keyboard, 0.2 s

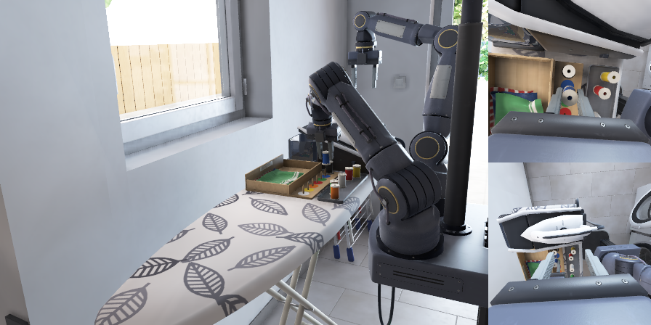R 435 153 1575, 0 100 0, 87 0 -49, 60. L 277 391 1478, 13 97 22, 87 0 -50, 27. Base. Camera 1399, -1 26 96, 100 5 0

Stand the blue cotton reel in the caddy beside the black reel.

L> a1 f9 w4 x3
